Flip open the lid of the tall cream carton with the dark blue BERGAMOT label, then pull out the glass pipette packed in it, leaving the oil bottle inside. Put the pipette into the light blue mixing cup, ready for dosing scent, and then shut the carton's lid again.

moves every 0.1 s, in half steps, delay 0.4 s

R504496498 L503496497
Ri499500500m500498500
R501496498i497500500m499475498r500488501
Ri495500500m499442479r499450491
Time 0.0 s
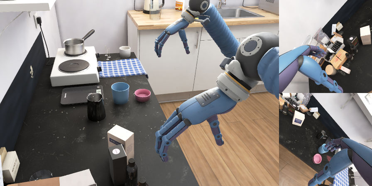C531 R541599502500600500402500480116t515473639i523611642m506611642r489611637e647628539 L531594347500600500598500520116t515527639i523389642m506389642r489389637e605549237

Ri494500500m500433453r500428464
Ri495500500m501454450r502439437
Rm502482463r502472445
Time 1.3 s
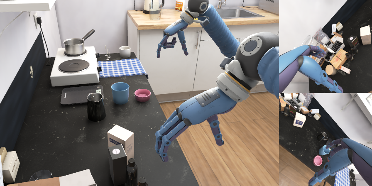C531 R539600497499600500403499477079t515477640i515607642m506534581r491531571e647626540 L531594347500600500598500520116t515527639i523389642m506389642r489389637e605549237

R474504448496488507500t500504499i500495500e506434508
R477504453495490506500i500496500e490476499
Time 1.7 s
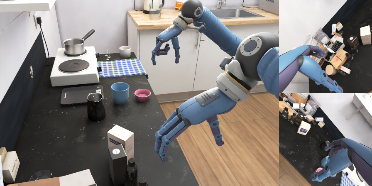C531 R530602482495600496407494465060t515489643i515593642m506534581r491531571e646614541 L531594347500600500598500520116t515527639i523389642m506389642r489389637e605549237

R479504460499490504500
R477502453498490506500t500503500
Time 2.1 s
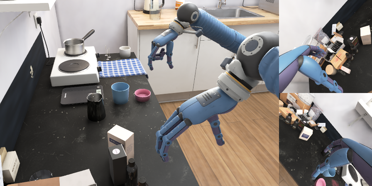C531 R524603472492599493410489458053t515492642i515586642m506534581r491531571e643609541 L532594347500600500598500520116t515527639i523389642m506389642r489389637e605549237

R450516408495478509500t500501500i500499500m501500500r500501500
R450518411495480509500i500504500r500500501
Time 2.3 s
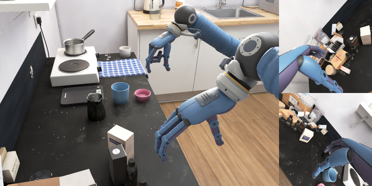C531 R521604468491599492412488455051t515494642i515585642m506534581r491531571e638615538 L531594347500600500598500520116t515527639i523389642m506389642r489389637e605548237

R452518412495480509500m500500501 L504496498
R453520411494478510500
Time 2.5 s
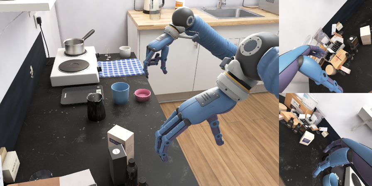C531 R518605462489599490414485451048t515496642i515585642m506534581r491531571e631621534 L532594347500600500598500520116t515527639i523389642m506389642r489389637e605548237

R452522412494478510500
R451528414495480509500
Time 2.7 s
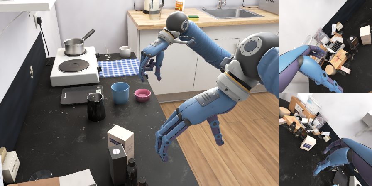C531 R512607452487598487419482444042t515500643i515579642m506534580r491532569e621628528 L531594347500600500598500520116t515527639i523389642m506389642r489389637e605548237

R449532415495480509500 L501496498
R454538419495480509500
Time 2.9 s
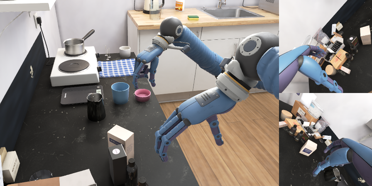C531 R506610443486598484424479439047t515498642i515585642m507534580r491532571e614633521 L531594347500600500598500520116t515527639i523389642m506389642r489389637e605548237

R460540430493482508500
R467540444493484508500
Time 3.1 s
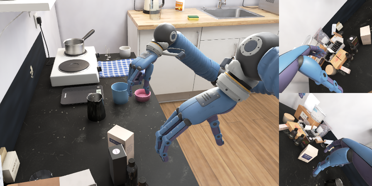C531 R499613431483596480431474432047t515498642i515585642m506534580r491531571e604639511 L532594347500600500598500520116t515527639i523389642m506389642r489389637e605548237

R476538463496486507500
R486530480498490506500
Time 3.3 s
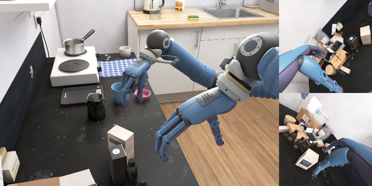C531 R495616424483596478436472429047t515498642i515585642m506534580r491531571e601641508 L531594347500600500598500520116t515527639i523389642m506389642r489389637e605548237

R495514490
hold
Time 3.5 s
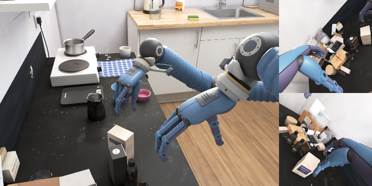C531 R490621416482595474442469425047t515498642i515585642m506534580r491531571e597645502 L531594347500600500598500520116t515527639i523389642m506389642r489389637e605548238

hold
hold
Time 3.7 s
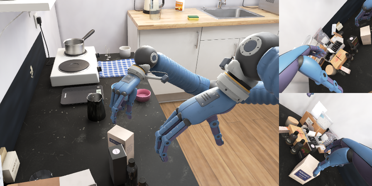C531 R487625412481594472447466422047t515498642i515585642m506534580r491531571e596649498 L531594347500600500598500520116t515527639i523389642m506389642r489389637e605548238

hold
hold
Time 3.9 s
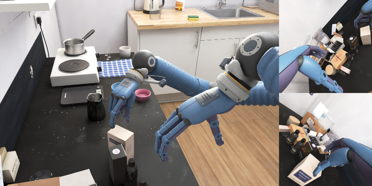C531 R486628411481594471449465422047t515498642i515585642m506534580r491531571e596650497 L531594347500600500598500520116t515527639i523389642m506389642r489389637e605548238

R504492498
hold
R504492498
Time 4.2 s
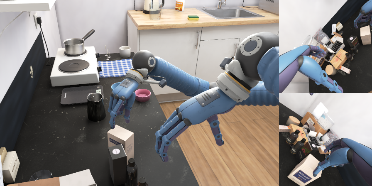C531 R486628411481594471449465422047t515498642i515585642m506534580r491531571e596650497 L531594347500600500598500520116t515527639i523389642m506389642r489389637e605548238

hold
hold
hold
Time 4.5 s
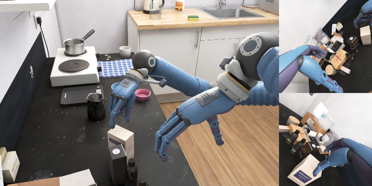C531 R486627411481594471449465422047t515498642i515585642m506534580r491531571e596650497 L531594347500600500598500520116t515527639i523389642m506389642r489389637e605548238

R504524501
R507550504
R506554502
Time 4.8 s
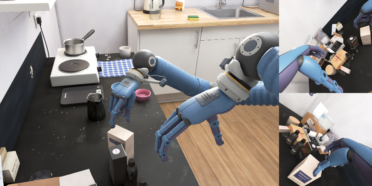C531 R486627411481594471449465422047t515498642i515585642m506534580r491531571e596650497 L531594347500600500598500520116t515527639i523389642m506389642r489389637e605548238

R503538500
R503526497
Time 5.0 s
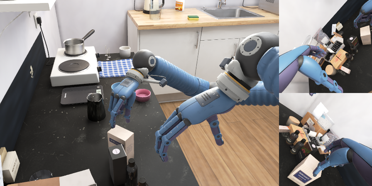C531 R486627411480594471449465422047t515498642i515585642m506534580r491531571e596650497 L531594347500600500598500520116t515527639i523389642m506389642r489389637e605548238

R504516498
R504506498
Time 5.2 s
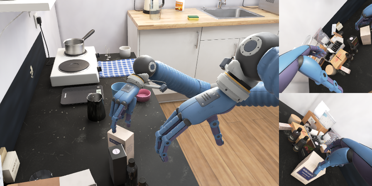C531 R487636411481594471449465422047t515498642i515585642m506534580r491531571e599654499 L531594347500600500598500520116t515527639i523389642m506389642r489389637e605548238

hold
hold
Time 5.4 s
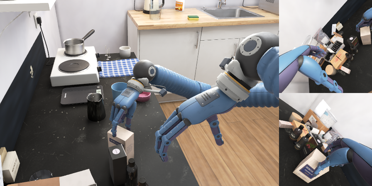C531 R487638411481594471449465422047t515498642i515585642m506534580r491531571e600655499 L531594347500600500598500520116t515527639i523389642m506389642r489389637e605548238

R501496498t500502500i500498500
Rt500505501i500495500
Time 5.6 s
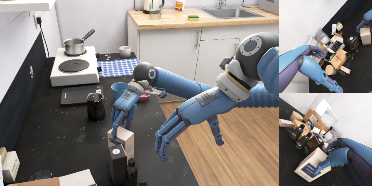C531 R487640411481594471449465422047t515498642i515585642m506534580r491531571e600656499 L531594347500600500598500520116t515527639i523389642m506389642r489389637e605548238

hold
Rt499505501i500495500
Rt499505500i500501500
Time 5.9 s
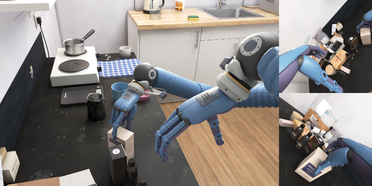C531 R487640411481594471449465422047t515498642i515585642m506534580r491531571e601656499 L531594347500600500598500520116t515527639i523389642m506389642r489389637e605548238

Rt499504500
Rt500505500
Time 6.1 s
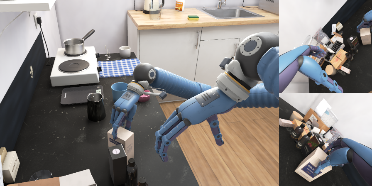C531 R487640411481594471449465422043t516501643i515582642m506534580r491531571e601656499 L531594347500600500598500520116t515527639i523389642m506389642r489389637e605548238

Rt500505500
Rt499502500i500497500m500499500r500500499
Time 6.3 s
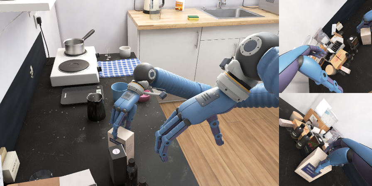C531 R487640411481594471449465422040t515503643i515581642m506535580r491531571e601656499 L531594347500600500598500520116t515527639i523389642m506389642r489389637e605548238

Rt499503501i500493500m500499497r500500497
R501494498501502498500m500500496r500500496
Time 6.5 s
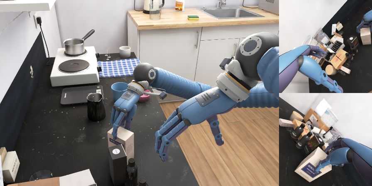C531 R487640411481594471449465422038t515506644i515583642m506535580r491531571e601656499 L531594347500600500598500520116t515527639i523389642m506389642r489389637e605548238

R503492497505502497500t499506501r500500496
R503492497511500494500m501500496r500500496
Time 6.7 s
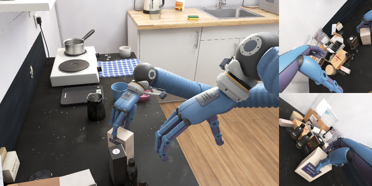C531 R487640411481594471449465422036t516508644i515584642m506535580r491531571e601656499 L531594347500600500598500520116t515527639i523389642m506389642r489389637e605548238

R501490498514500491500t500505500m501500496r500501496
R500488497516500488500i500494499
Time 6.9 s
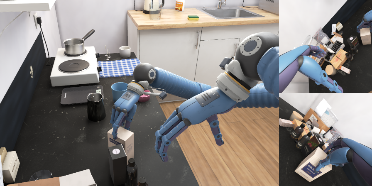C531 R487640411481594471448465422036t515508644i515581642m506535579r491532569e601656499 L531594347500600500598500520116t515527639i523389642m506389642r489389637e605548238

R500486494519500487500m500500496r500501498
R500488494519500487500m500500496r500502498
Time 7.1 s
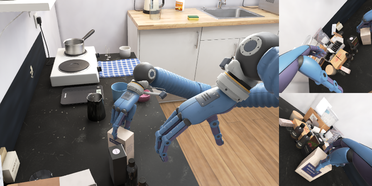C531 R487640411483595474447469421035t515509644i515581643m506536577r491532566e599654498 L531594347500600500598500520116t515527639i523389642m506389642r489389637e605548238

R501490496514500491500
hold
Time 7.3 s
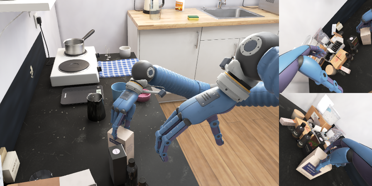C531 R487640411486597478446474420035t515509644i515582643m507536576r491532564e598653498 L531594347500600500598500520116t515527639i523389642m506389642r489389637e605548238

hold
R503496500
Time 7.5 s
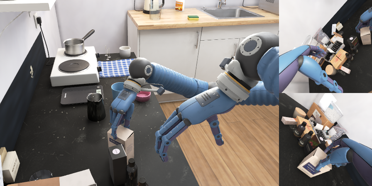C531 R487639411491598485445482418035t515509644i515581642m507536574r491533563e594649496 L531594347500600500598500520116t515527639i523389642m506389642r489389637e605548238

hold
hold
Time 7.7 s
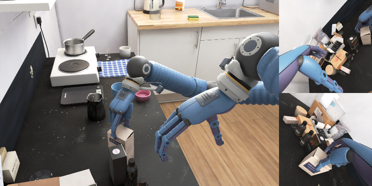C531 R487638411494599489445487418035t515509644i515581642m507536572r491534562e592647495 L531594347500600500598500520116t515527639i523389642m506389642r489389637e605548238

R503496497
R501498496
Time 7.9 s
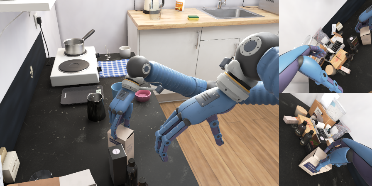C531 R487638411494599489445487418035t515509644i515582642m507536572r491534561e592647495 L531594347500600500598500520116t515527639i523389642m506389642r489389637e605548238

hold
hold
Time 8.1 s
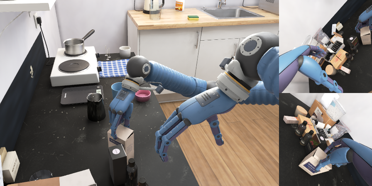C531 R487638411494599489445487418035t516509644i515582642m507536572r491534561e592647495 L531594347500600500598500520116t515527639i523389642m506389642r489389637e605548238

hold
R501492496512500492500t499505501i501493499m500499497
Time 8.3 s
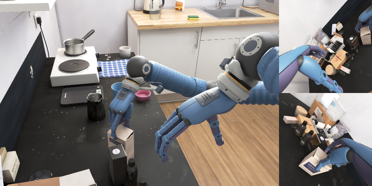C531 R487638411494599489445487418035t515509644i515582642m507536572r491534561e592647495 L531594347500600500598500520116t515527639i523389642m506389642r489389637e605548238

R500488494523500486500m500500497r500500499
R497486492527500481500m500500497
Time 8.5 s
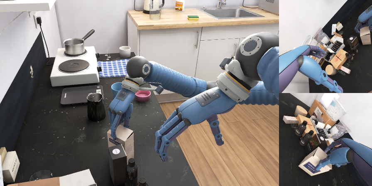C531 R487639411494599489445487418035t515509644i514582642m507536572r491534561e592647495 L531594347500600500598500520116t515527639i523389642m506389642r489389637e605548238

R498486490528500480500r500500499 L503498497
R498486490530500481500m500500498
